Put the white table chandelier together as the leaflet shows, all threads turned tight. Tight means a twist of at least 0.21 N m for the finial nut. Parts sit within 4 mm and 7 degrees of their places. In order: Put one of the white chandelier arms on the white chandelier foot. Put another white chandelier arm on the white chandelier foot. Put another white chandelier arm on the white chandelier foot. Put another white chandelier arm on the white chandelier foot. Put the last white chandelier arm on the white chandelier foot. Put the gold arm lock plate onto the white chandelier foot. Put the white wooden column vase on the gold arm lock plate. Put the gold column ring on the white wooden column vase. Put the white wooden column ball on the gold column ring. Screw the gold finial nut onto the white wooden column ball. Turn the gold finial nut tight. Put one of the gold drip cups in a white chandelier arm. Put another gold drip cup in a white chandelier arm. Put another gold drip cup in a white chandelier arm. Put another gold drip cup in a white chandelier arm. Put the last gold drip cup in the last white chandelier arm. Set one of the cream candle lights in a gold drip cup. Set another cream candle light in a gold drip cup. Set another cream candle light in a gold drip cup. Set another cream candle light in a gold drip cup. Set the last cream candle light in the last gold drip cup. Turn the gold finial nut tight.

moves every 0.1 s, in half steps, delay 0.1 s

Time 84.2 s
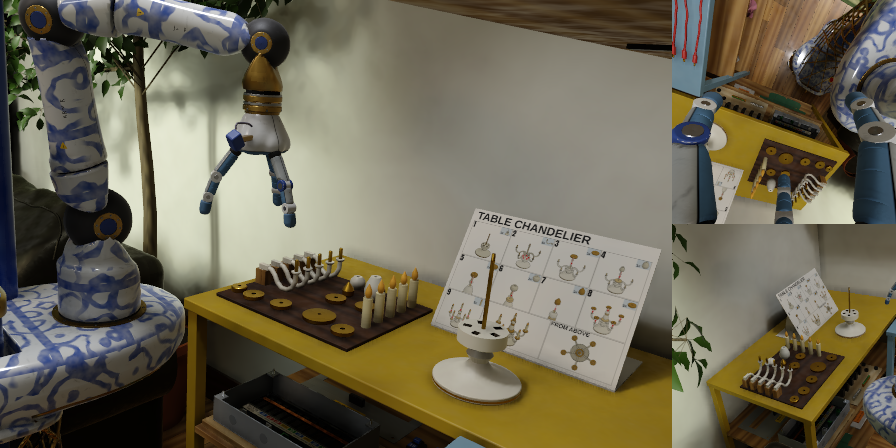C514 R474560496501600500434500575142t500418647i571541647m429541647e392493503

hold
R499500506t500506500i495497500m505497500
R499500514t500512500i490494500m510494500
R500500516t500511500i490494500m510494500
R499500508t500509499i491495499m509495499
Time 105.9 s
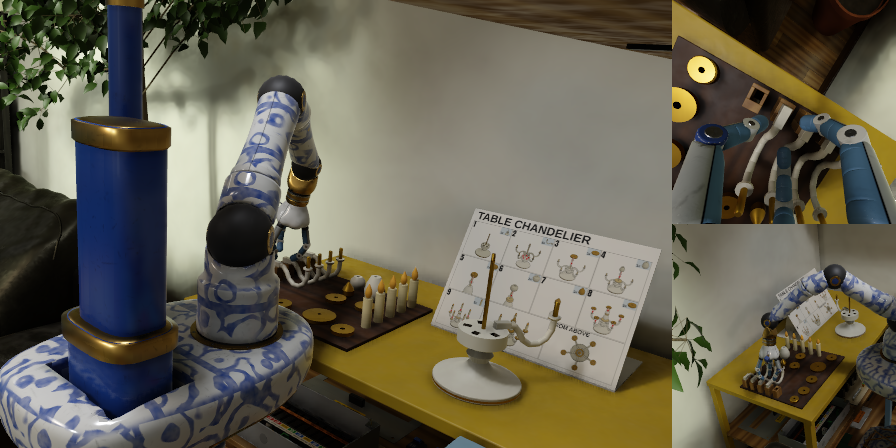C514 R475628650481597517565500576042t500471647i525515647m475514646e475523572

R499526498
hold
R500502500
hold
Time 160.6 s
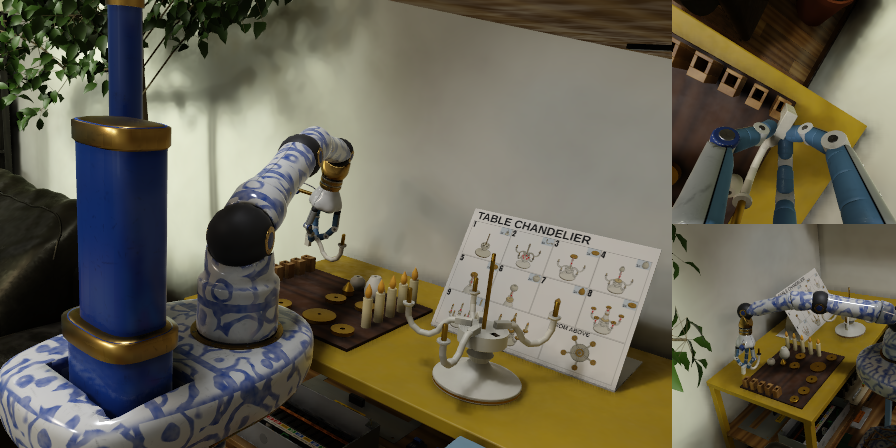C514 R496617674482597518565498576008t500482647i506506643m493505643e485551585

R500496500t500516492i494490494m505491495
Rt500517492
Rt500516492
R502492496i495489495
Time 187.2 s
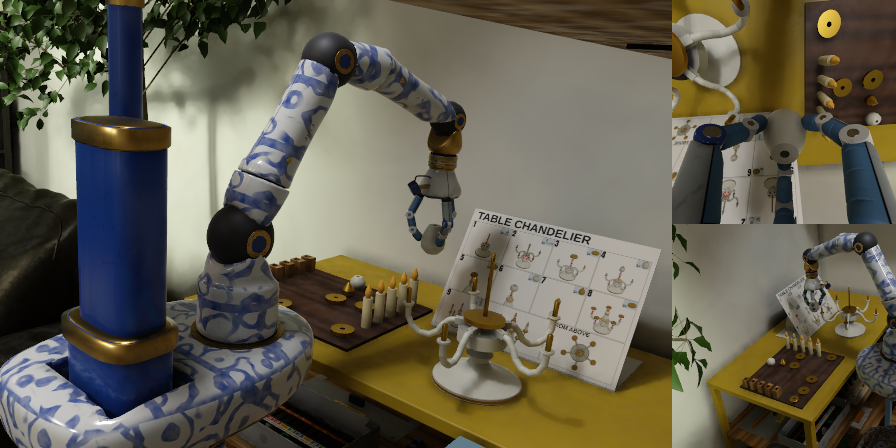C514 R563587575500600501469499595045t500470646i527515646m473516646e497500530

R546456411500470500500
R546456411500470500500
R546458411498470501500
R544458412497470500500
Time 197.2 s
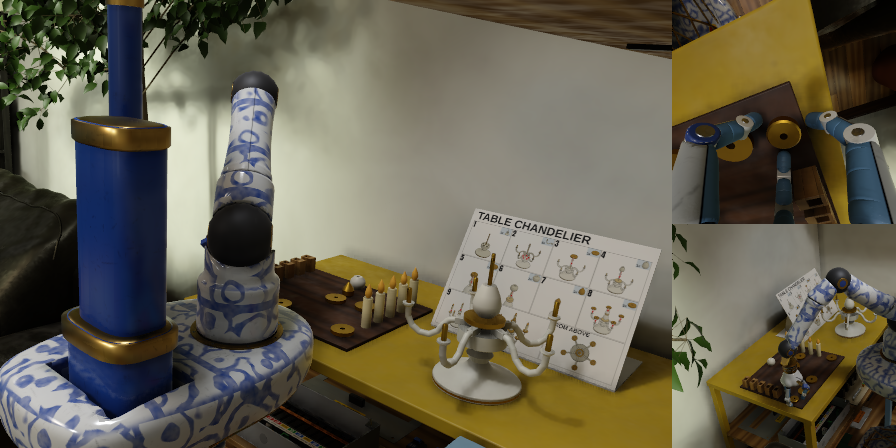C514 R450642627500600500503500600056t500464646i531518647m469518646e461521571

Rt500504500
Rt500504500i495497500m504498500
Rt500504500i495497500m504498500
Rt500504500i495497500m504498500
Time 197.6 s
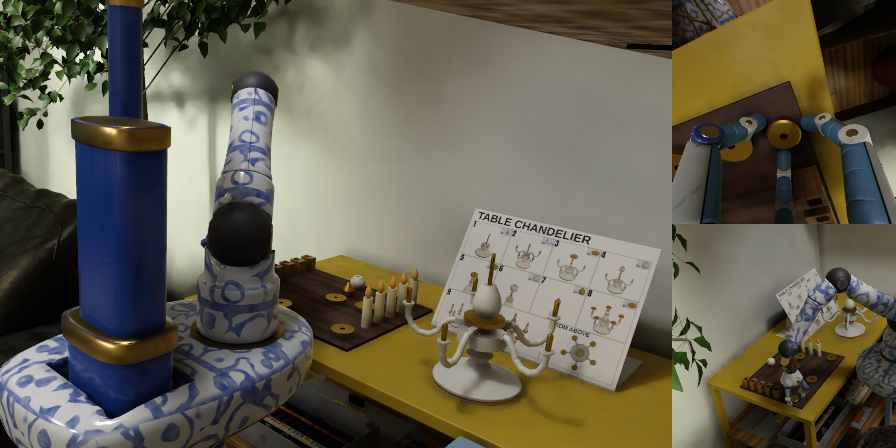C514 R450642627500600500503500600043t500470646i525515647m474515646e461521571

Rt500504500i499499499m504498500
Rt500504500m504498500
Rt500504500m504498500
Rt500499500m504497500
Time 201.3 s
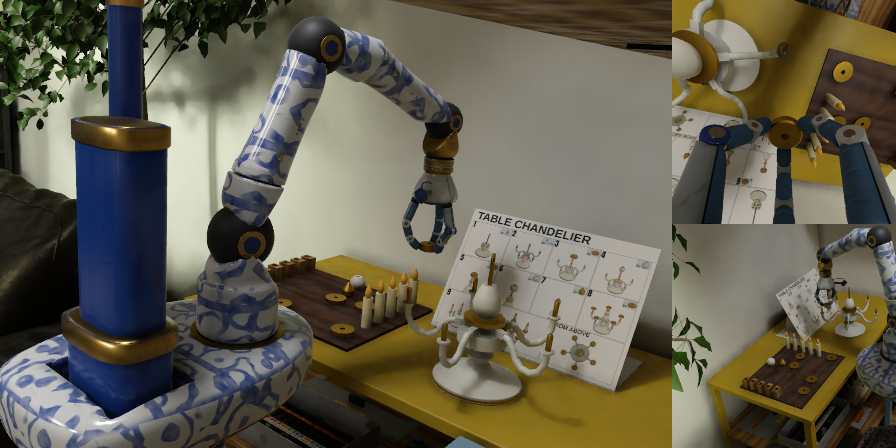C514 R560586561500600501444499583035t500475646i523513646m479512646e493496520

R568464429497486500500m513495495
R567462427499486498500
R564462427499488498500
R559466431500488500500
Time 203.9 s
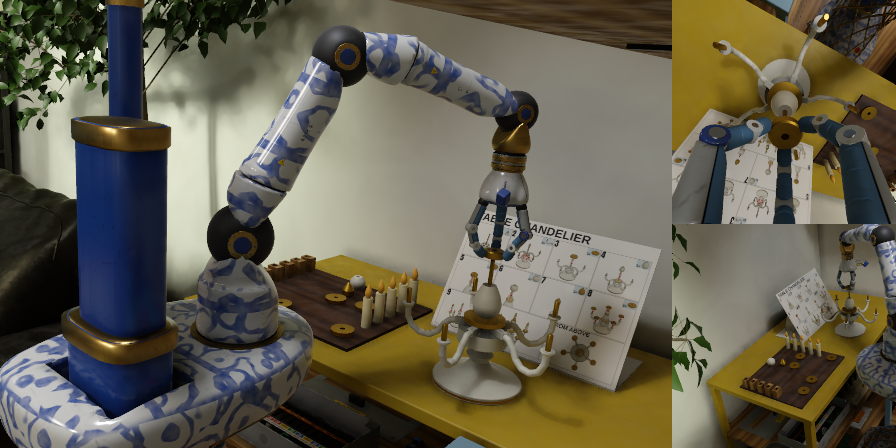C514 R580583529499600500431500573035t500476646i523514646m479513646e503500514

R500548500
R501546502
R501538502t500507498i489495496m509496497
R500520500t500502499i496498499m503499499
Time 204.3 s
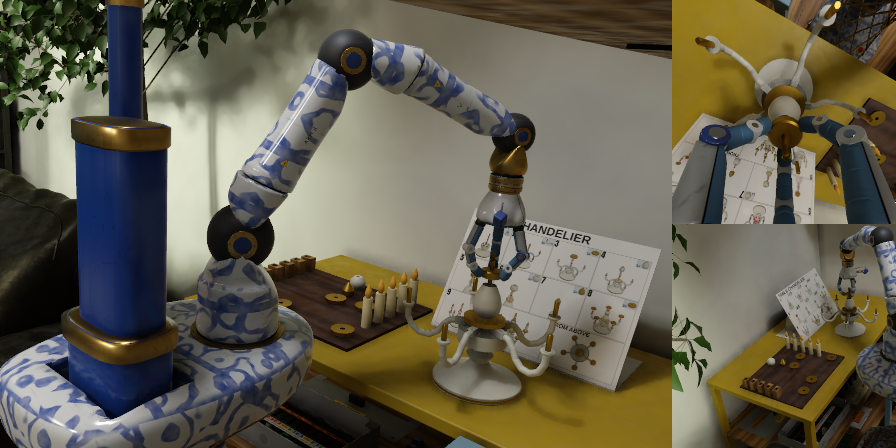C514 R580592529499600500432500573035t500476646i523514646m479513646e506501514

R500506500t500499500i500501500m499500500
Rt500499500i501501500
Rt500498500i501501500m499501500
Rt500498500i502501500m498501500
Rt500494500i504503500m494503500
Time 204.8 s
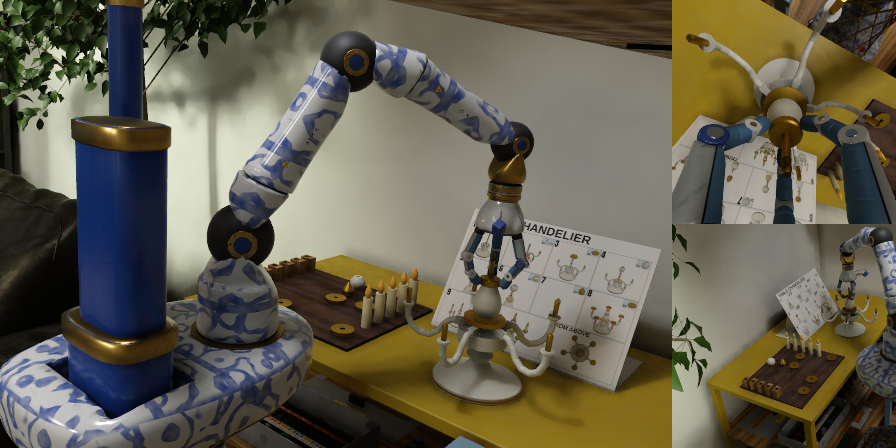C514 R580593529499600500432500573040t500473646i526515646m477514646e506501514

R500500500t500494500i504502500
hold
Rm498501500
R500496500
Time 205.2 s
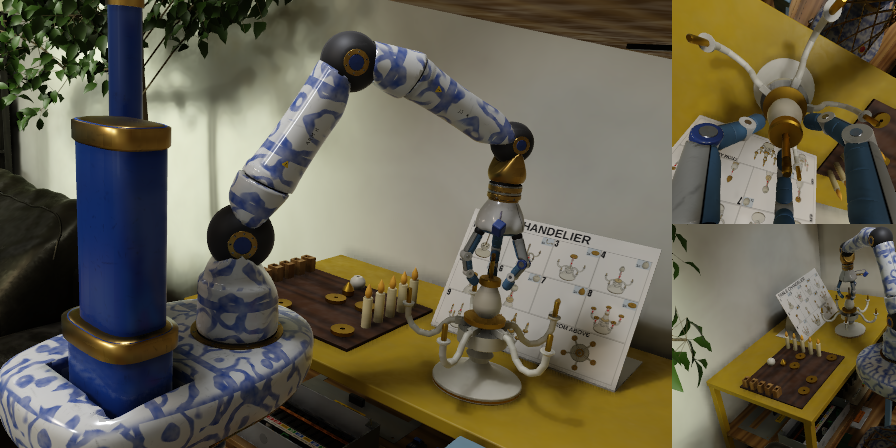C514 R580593529499600500432500573051t500467646i529517646m472516646e506501514

R500480500t500499500
R500460500m499500500
R500434500
R500414503t500497500i503501500m497502500
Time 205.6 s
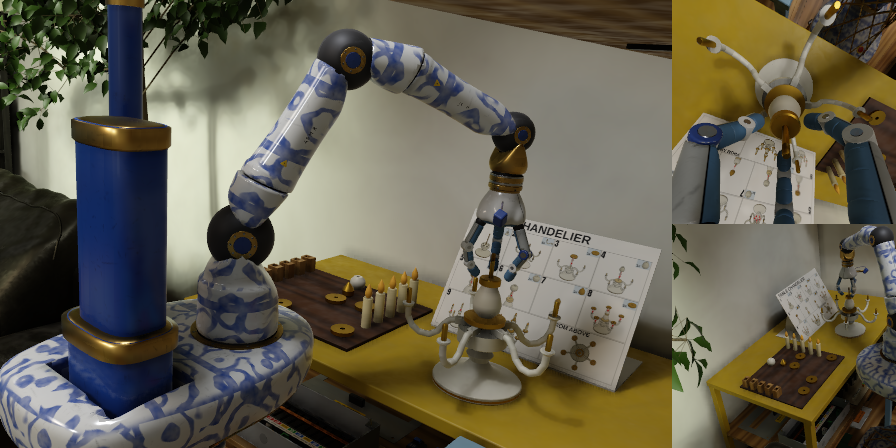C514 R580585529499600500432500573052t500466646i529517646m471517646e503500514

R498418510498502501500
R496436521498504501500i502501500
R495472548500508500500
R491506574500512500500
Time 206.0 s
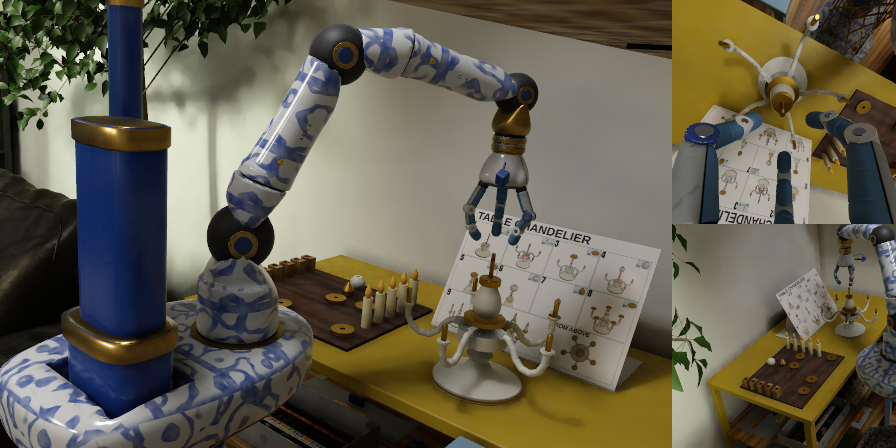C514 R579572537499600499435500576057t500463646i532518647m468518646e501499515

R488528593500512500500
R485536598500514500500
R480538599502514499500
R479538600502514499500
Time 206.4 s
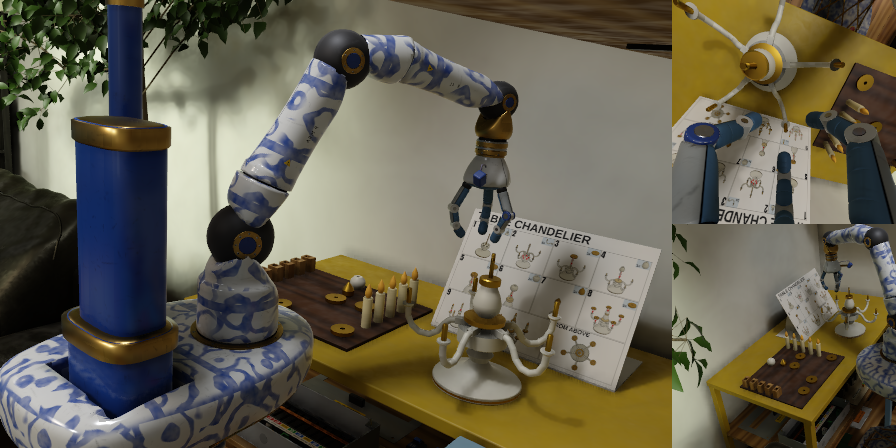C514 R576579556499600499442500581058t500463646i532518647m468519646e503501522

R476538600503514500500
R473538600503514500500
R469538598502514499500
R465540596500514500500
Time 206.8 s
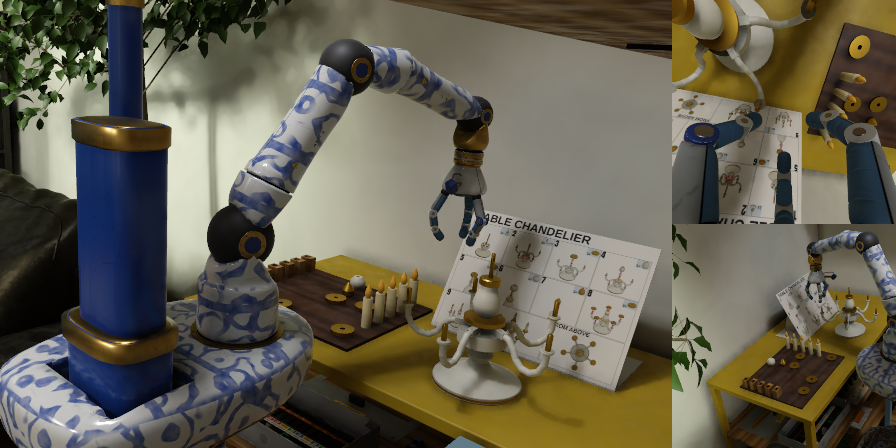C514 R568588580499600500452500588058t500463646i532518647m468519646e505505531

R464540594500514500500
R462538593502514499500
R457538592502514499500
R453538591502514499500
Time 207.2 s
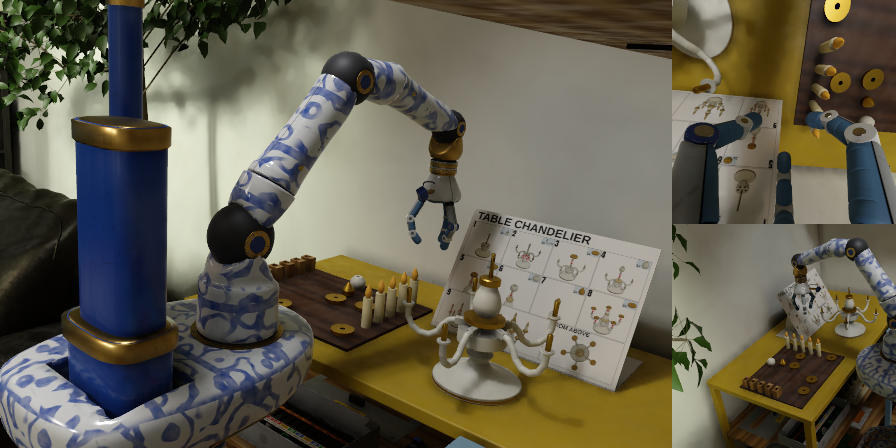C514 R559597600499600499462500593058t500463646i532518647m468519646e506510542

R451540589502514499500
R450538587503514500500
R446538586503514500500
R443538585502514499500
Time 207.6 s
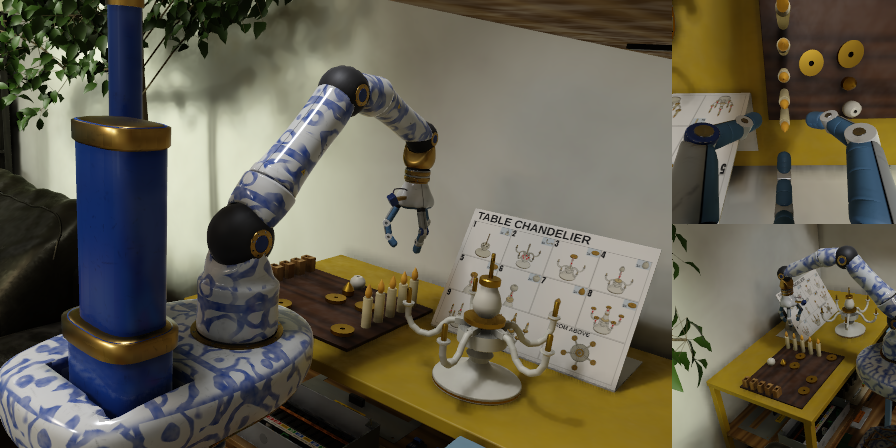C514 R548606619500600500473500596058t500463646i532518647m468519646e504517554

R441538582502514499500
R439538581500514500500
R435538579500514500500
R436542576502514499500
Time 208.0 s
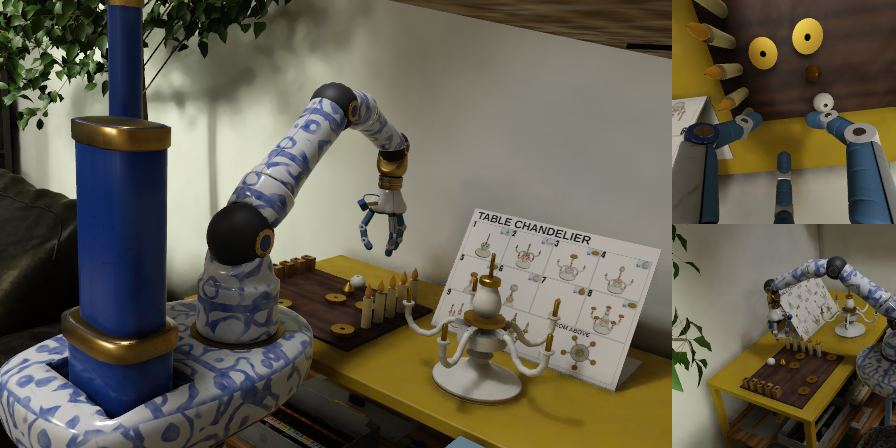C514 R533614637500600499483501599058t500463646i532518647m468519646e500526566

R444556564503514500500
R457570548503512500500
R476564527502508499500
R490548510
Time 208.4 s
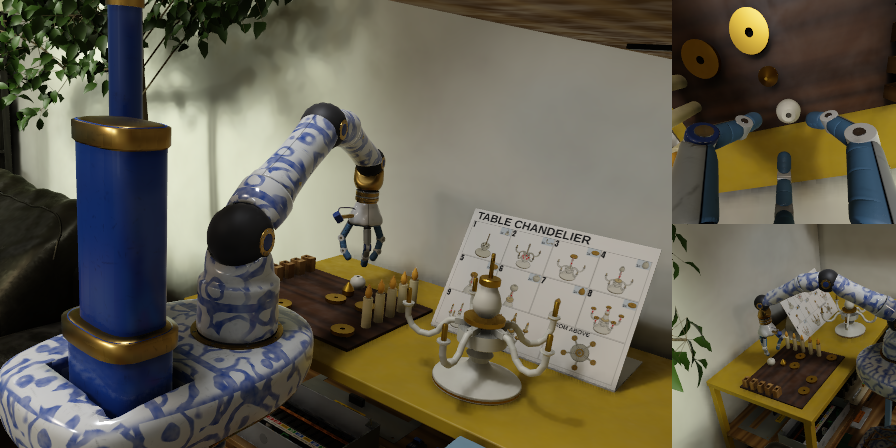C514 R525628645500600500491500600058t500463646i532518647m468519646e496535574

R498524501
R502508499
hold
hold
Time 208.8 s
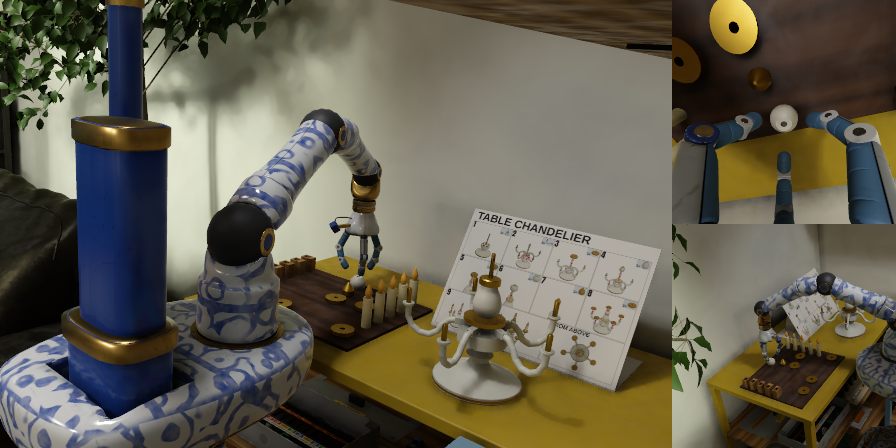C514 R525630645500600500491500600058t500463646i532518647m468519646e496537575

R500508500
R500520500
R501532502
R500540500
R500536500
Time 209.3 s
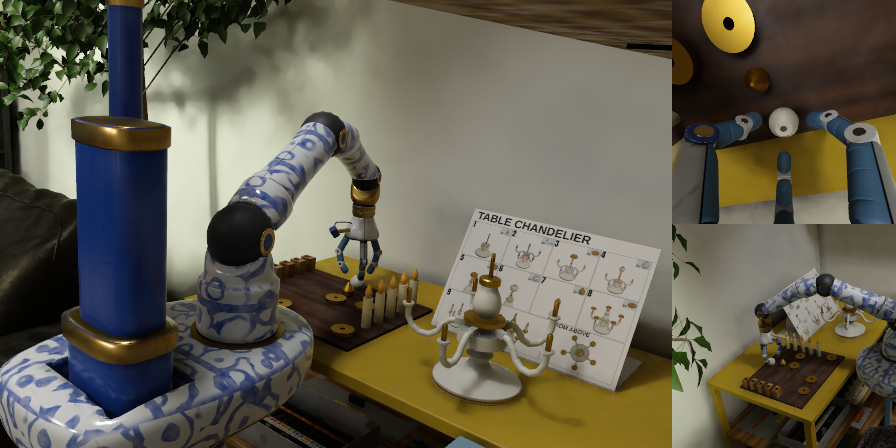C514 R526635646500600500491500600058t500463646i532518647m468519646e497540577

R500526500
hold
hold
R500500500
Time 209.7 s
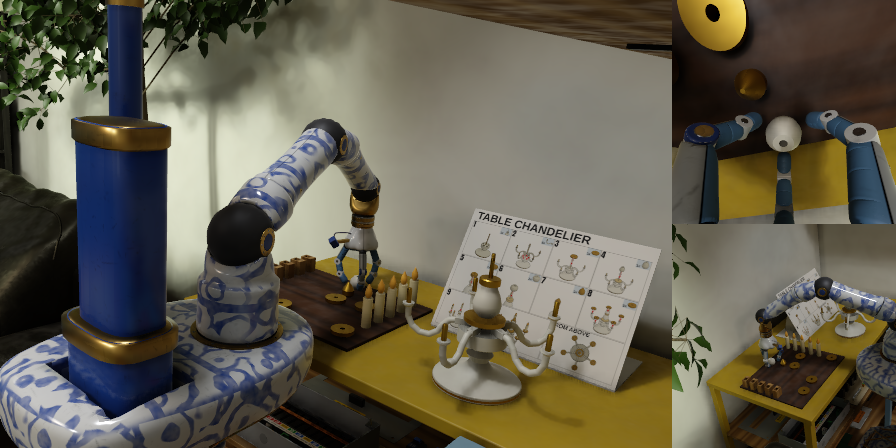C514 R526640646500600500491500600058t500463646i532518647m468519646e497542577

Rt500504500i496498500m504498500
hold
Ri496498500m504498500
Rt500504500i496498500m504497500
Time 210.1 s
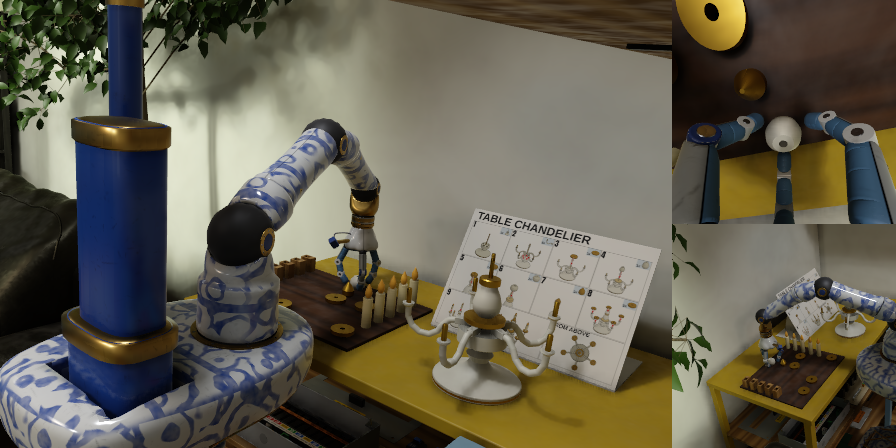C514 R526640646500600500491500600051t500467646i529516647m471517646e497542577

Ri496498500
Rt500503500i496498500m504498500
Rt500503501i496498500m504498500
Rt500503501i496498500m504498500
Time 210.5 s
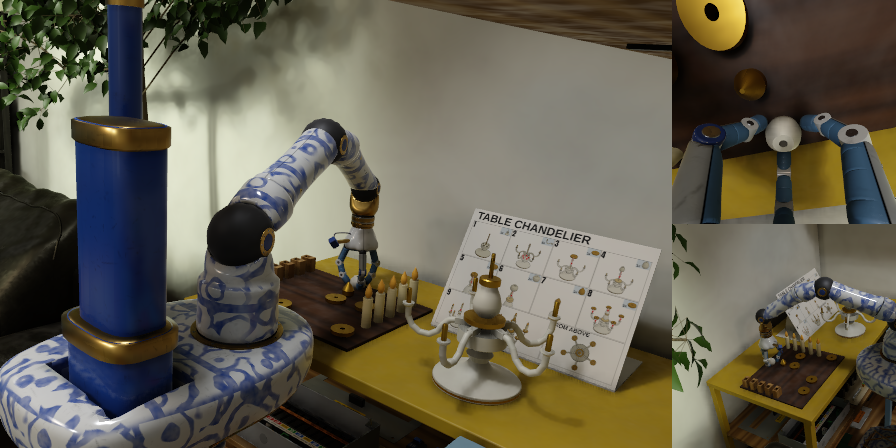C514 R526640646500600500491500600041t500471646i524514647m476514646e497542577

Rt500504500i496497500m504498500
Rt500503499i496498499m503498499
Rt500506497i491495496m508495496
Rt500510495i486492493m513492493
R502490499t500511496m513492494
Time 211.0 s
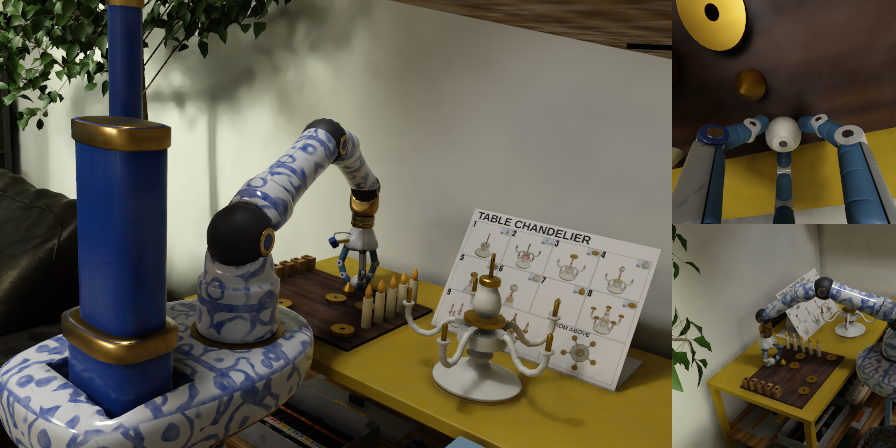C514 R526640646500600500491500600036t500473646i522513646m478513646e497542577

R502472499
R502448493501498502500i488493495e493470488
R507424484500494500500m513493495
R516414463500490500500
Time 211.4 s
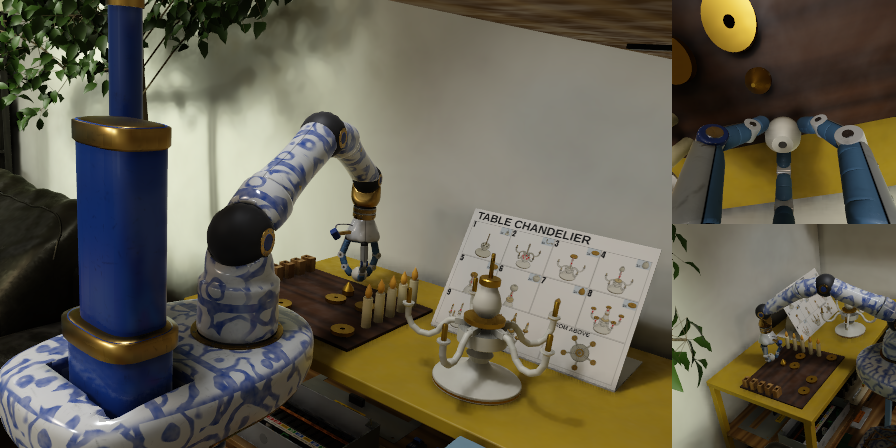C514 R526630644500600501489499599036t500473646i522513646m478513646e496535574

R529422440498488501500
R537438426498486501500
R541450417498486501500
R543458413498486501500
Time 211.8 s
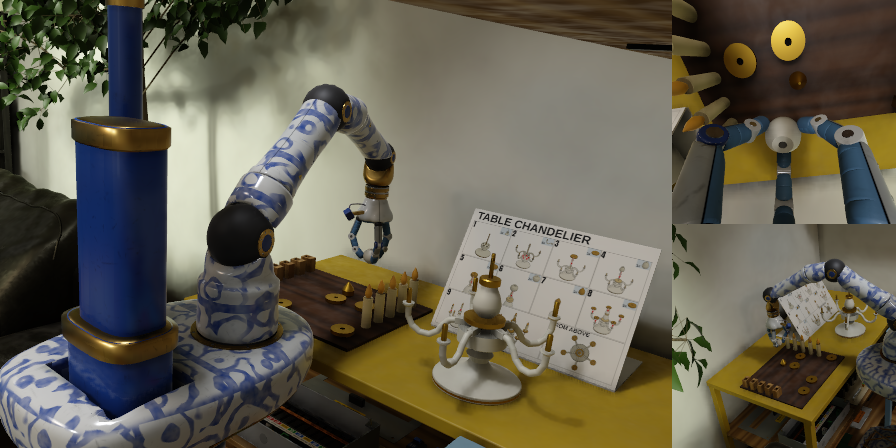C514 R534615629500600501479499598036t500473646i522513646m478513646e498521562

R544460412499486498500
R544460412499486498500
R543458413498486501500
R544460412498486501500
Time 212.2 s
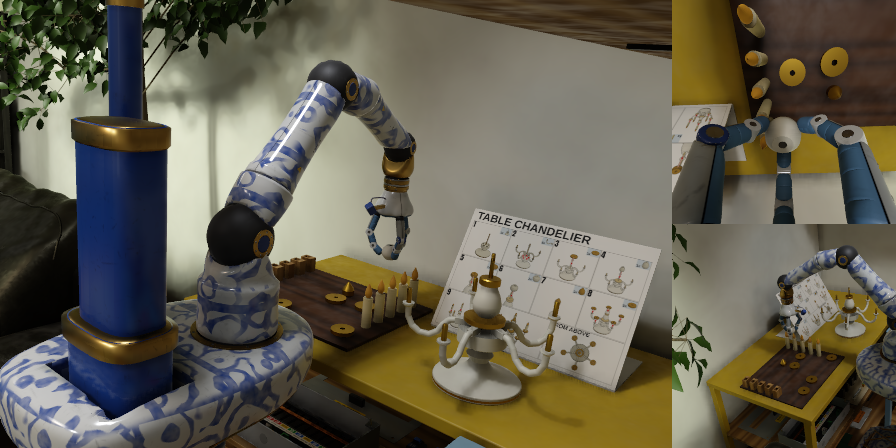C514 R544606610500600501468499595036t500473646i522513646m478513646e500511549

R544460412497484500500
R541460412497484500500
R543460413498486501500
R544460412498488501500
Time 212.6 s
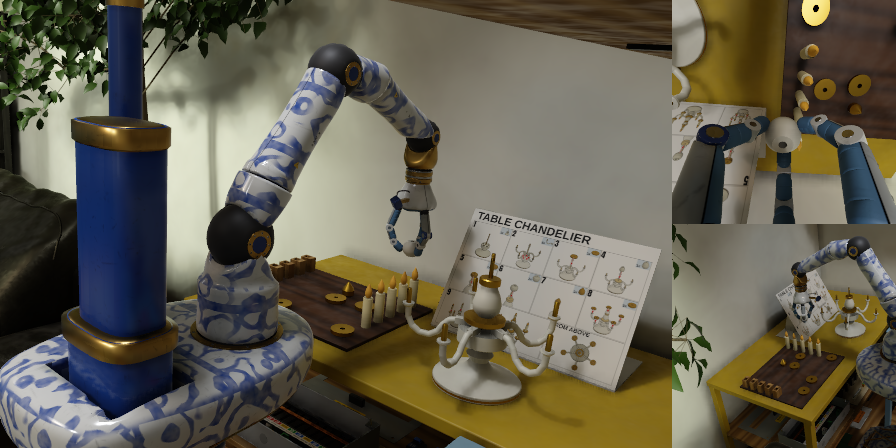C514 R554598591500600501458499591036t500473646i522513646m478513646e500504537

R544460412500486500500
R543460413500486500500
R543458413497486500500
R544458415497486500500
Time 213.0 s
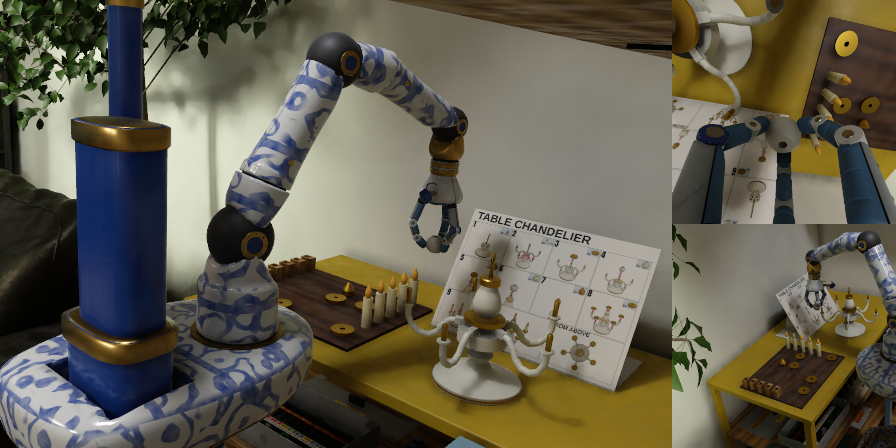C514 R563589572500600501448499586036t500473646i522513646m478513646e499501527

R543460413500486500500
R544460412500486500500
R544460412498486501500
R544460415497486500500
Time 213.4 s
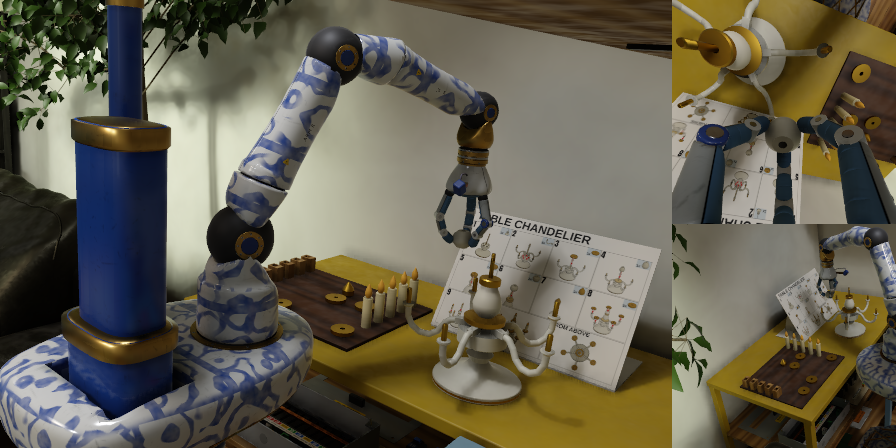C514 R573580553500600501439499580036t500473646i522513646m478513646e500499520

R542462416499486498500
R534466428500488500500
R527476447500492500500
R516486469
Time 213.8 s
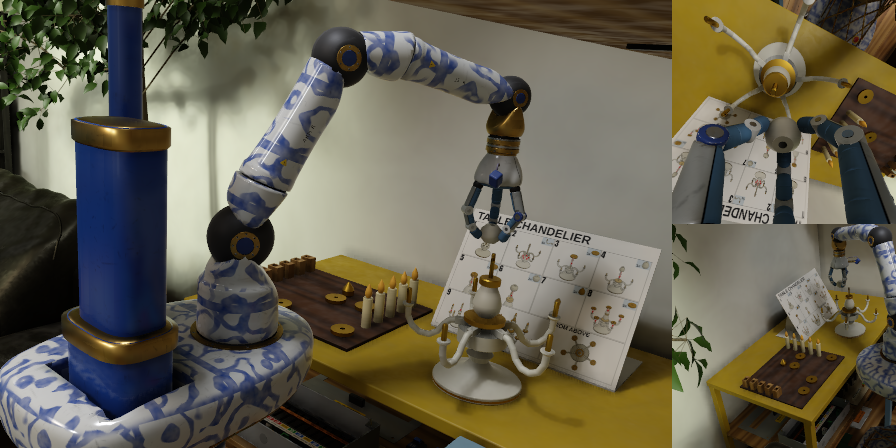C514 R581573538500600501433499574036t500473646i522513646m478513646e503500516

hold
hold
Ri489492495
hold
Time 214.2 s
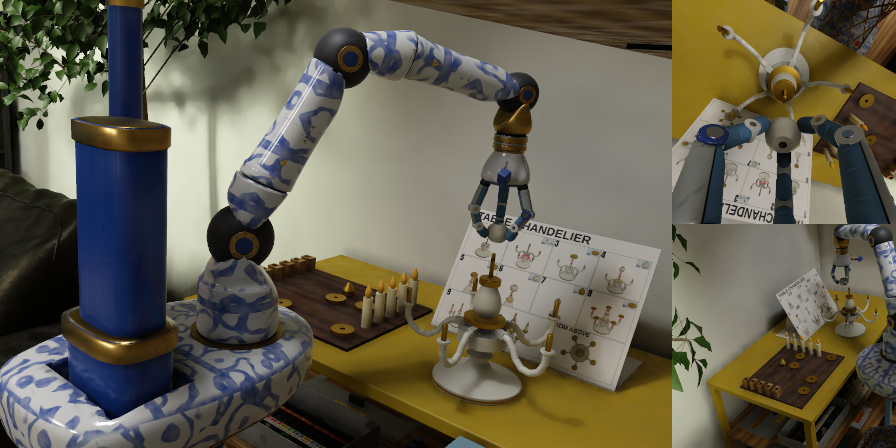C514 R582572536500600501432500574036t500473646i522513646m478513646e503500516

R499502496
R496504485
R491506476502500499500
R487508469
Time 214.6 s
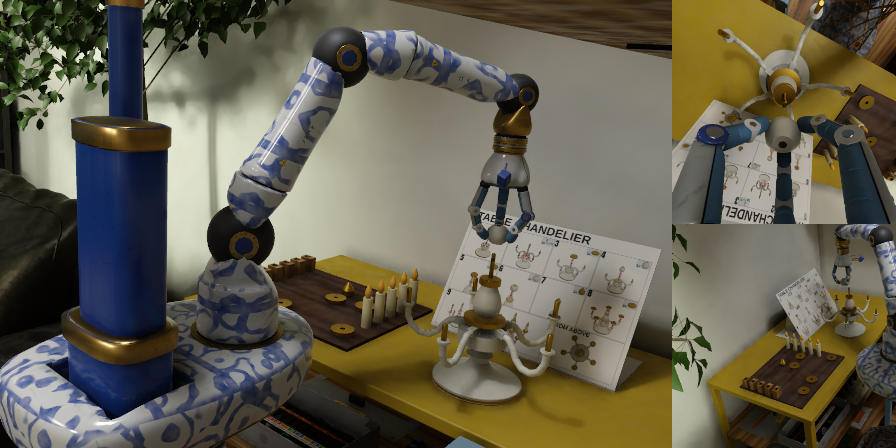C514 R581573533501600501432500574036t500473646i522512646m478513646e502499514

R489512470502500499500
R495518484
R498516494
R500514500
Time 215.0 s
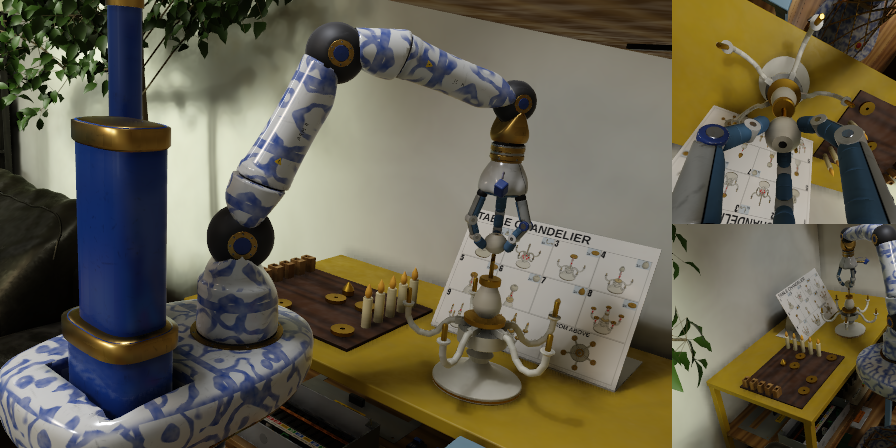C514 R580577529501600502432499574036t500473646i522512646m478513646e500498513

R500508500
hold
R500500500
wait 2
R500510500
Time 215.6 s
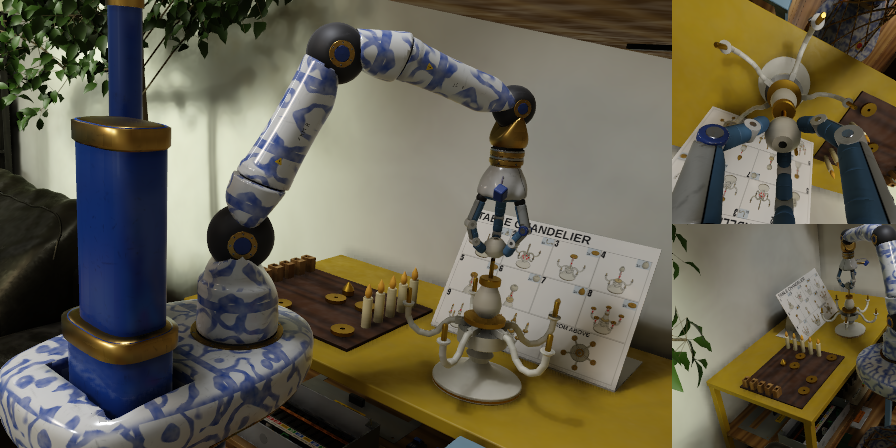C514 R580578529501600502432500574036t500473646i522512646m478513646e500498513

R500522500
R500534500
R500538500
R500534500
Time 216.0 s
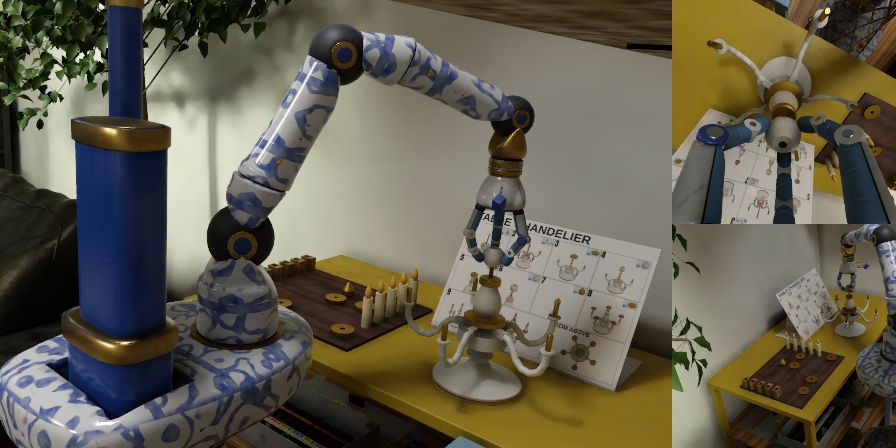C514 R580585529501600502433499574036t500473646i522512646m478513646e502499513

R500526500t500508497i491495496m509494496
R500514500t500503499i497498499m503498499
Rt500499500i501500500m499500500
Rt500499500i501500500m499501500
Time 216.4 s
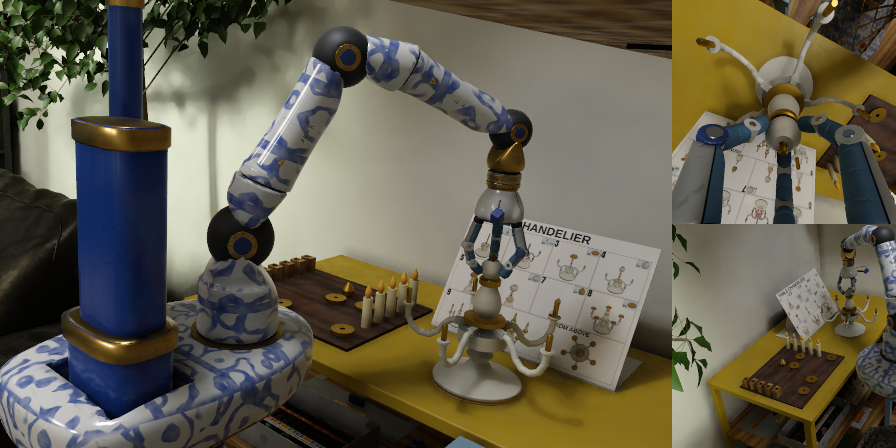C514 R580588529501600502433500574040t500471646i524513646m477514646e503500513

Rt500498500i501501500m499501500
R500500500t500498500i502501500m498501500
Rt500494500i506503500m495503500
Rt500496500i505503500m494503500
Rt500497500i504503500
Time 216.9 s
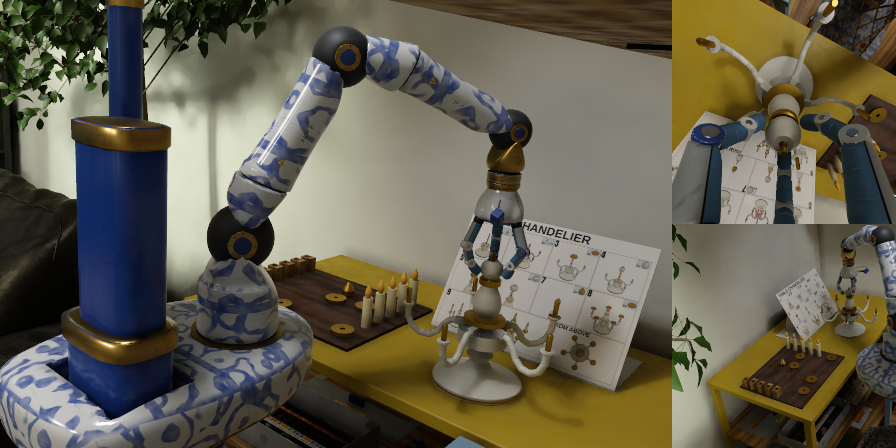C514 R580588529501600502433500574051t500466646i529516646m472517646e503500513

hold
R500496500
R500482500
R500462500
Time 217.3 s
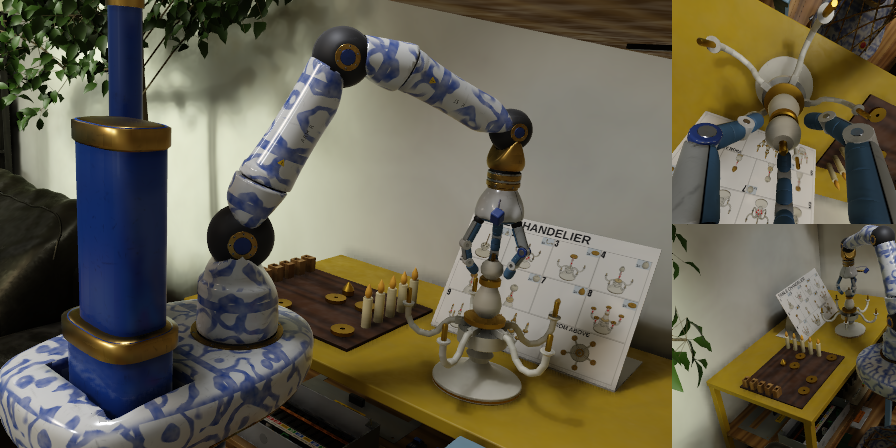C514 R580586529501600502433500574053t500465646i530517646m470517646e502499513

R500436500
R499422506t500502500i498499500m502499500
R495440522
R491470543t500505499i493496498m507496498
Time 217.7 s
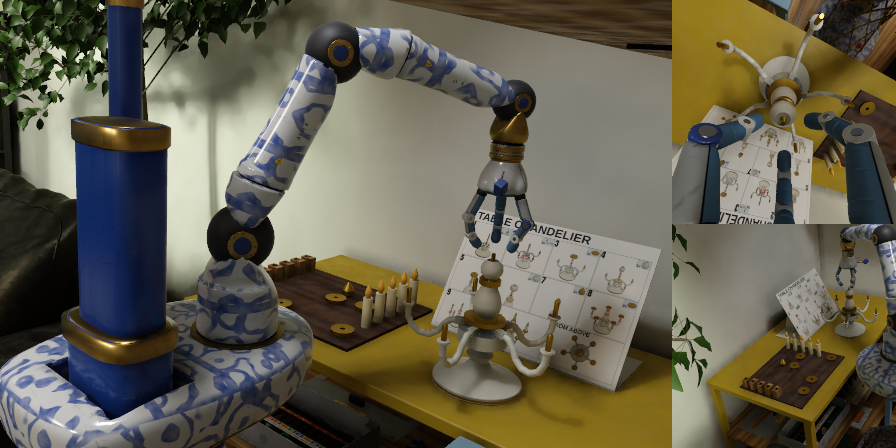C514 R579572533501600502432500574050t500467646i529516646m472517646e499498513

R486504568t500500501i499500500m499500500
R481528588t500504499i495497499m504497499
R478540596t500500501i501501501m499500501
R475542596t500503499i497498499m504498499
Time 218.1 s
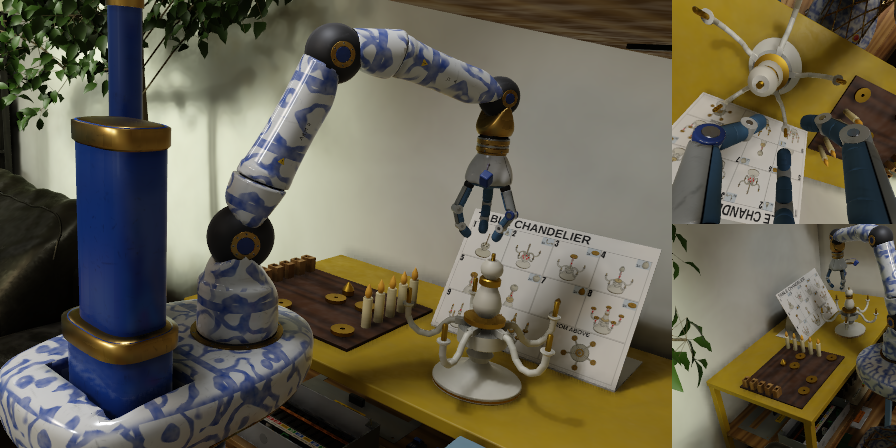C514 R575577549501600501433500574043t500470646i525514646m474515646e500499518

R472540595t500499500i502501501m499501501
R468540593500500500500t500499500
R462542593
R461542591
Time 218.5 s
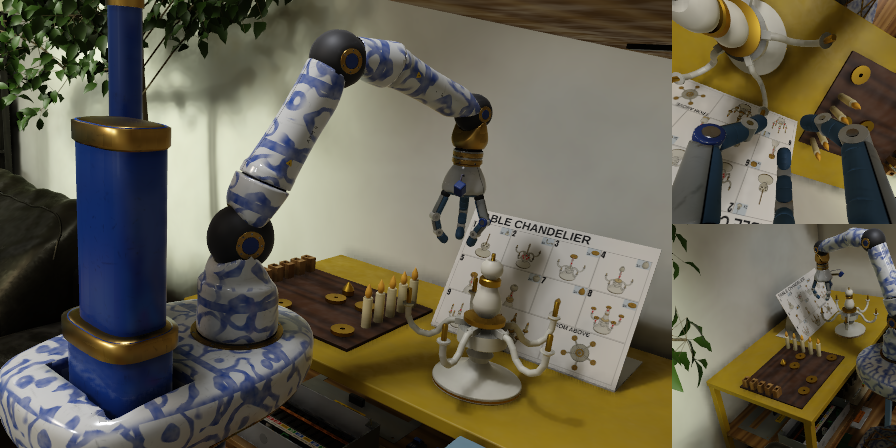C514 R567587572501600501433500574045t500469646i526515647m474515646e501501526

R459540588
R456540588
R452542586
R448542584
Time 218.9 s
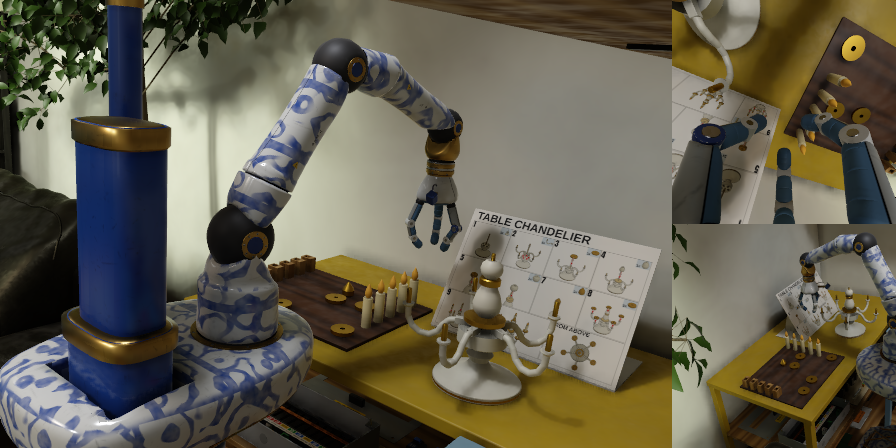C514 R556596591501600501433500574046t500469646i527515647m474515646e502504534

R446540583
R442540581500500500500
R440540578
R437540575
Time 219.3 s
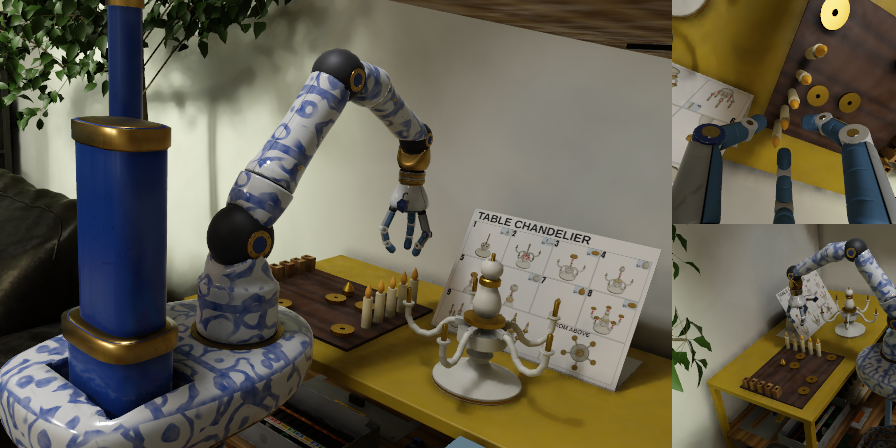C514 R543605608501600500433500574046t500469646i527515647m474515646e501509545

R433540573
R430540573e481524552
R429540568
R431544564
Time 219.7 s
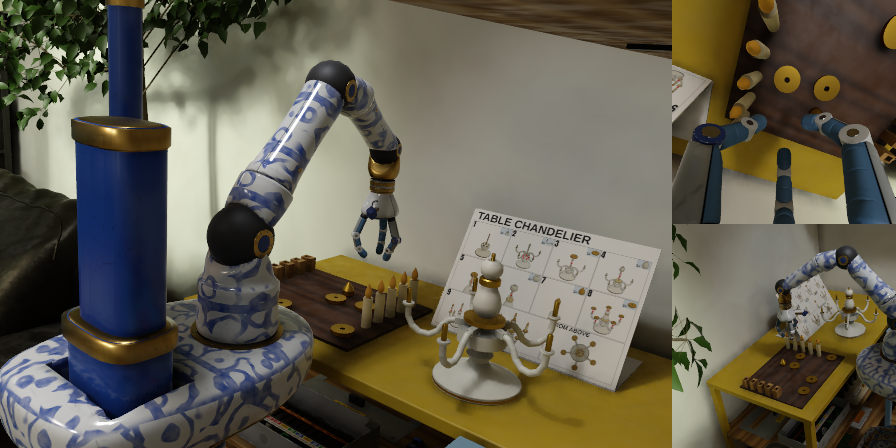C514 R530613622501600500433500574046t500469646i527515647m474515646e497514555

R441558554501500502500
R452572542
R473564524
R491546508
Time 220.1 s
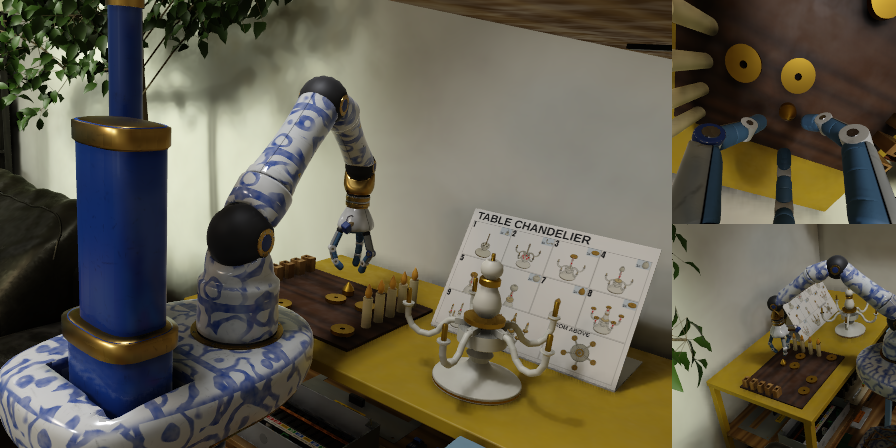C514 R519628631500600500433500574046t500469646i527515647m474515646e496522565

R497524500
hold
R500500500
hold
hold
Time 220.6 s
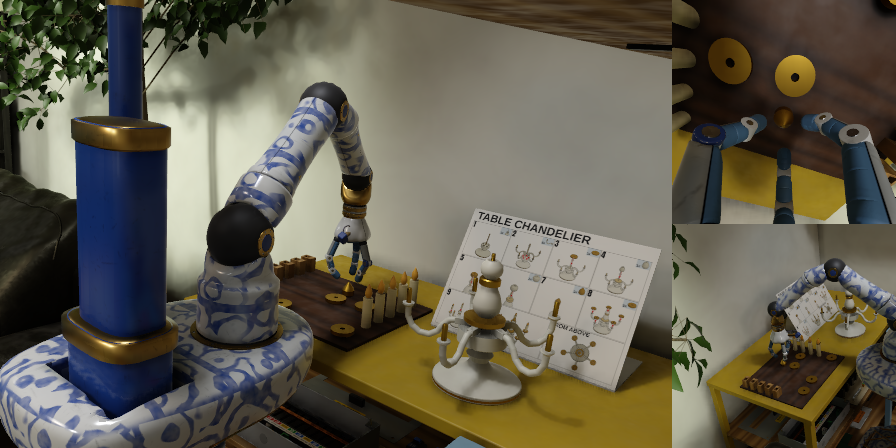C514 R519630631500600501433499574046t500469646i527515647m474515646e496523566

hold
R500510500
R500524500
R500538500
R500544500
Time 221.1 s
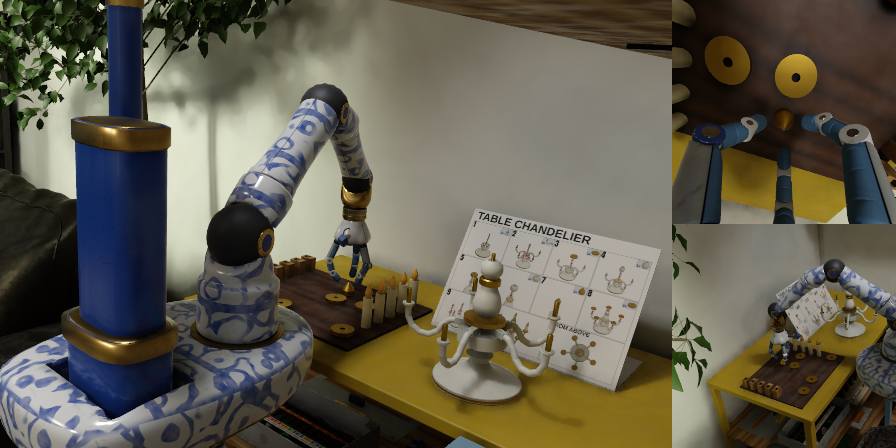C514 R519634631500600501433499574046t500469646i527515647m474515646e497526567

R500540500
R500528500
R502514499
R502504499
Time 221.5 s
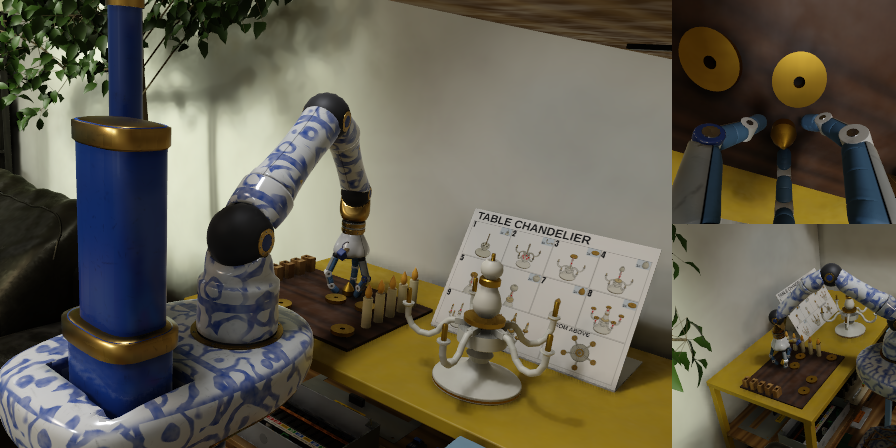C514 R519641631500600501433499574046t500469646i527515647m474515646e498529569

hold
Rt500502500i498499500m502499500
Rt500504500i496498500m504498500
Rt500504500i496498500
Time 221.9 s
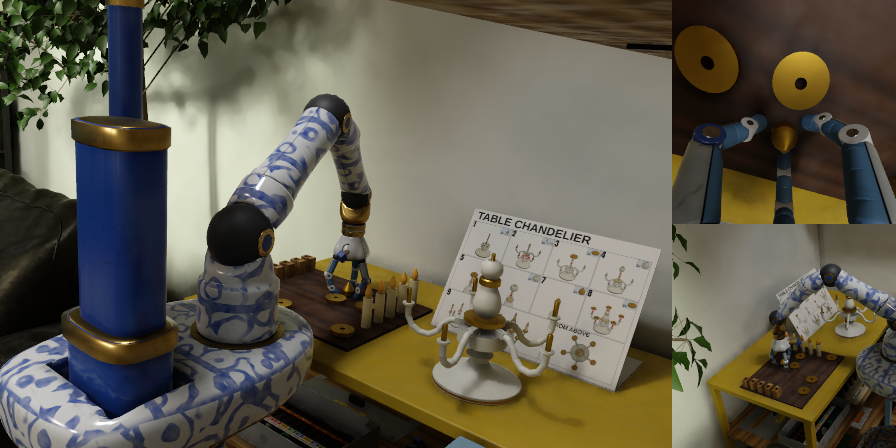C514 R519642631500600501433499574040t500472646i524514647m476514646e498529569

Rt500504500i496497500m504498500
Rt500504500i496497500m504497500
Rt500504500i496497500m504497500
Rt500504500i495498500m504497500
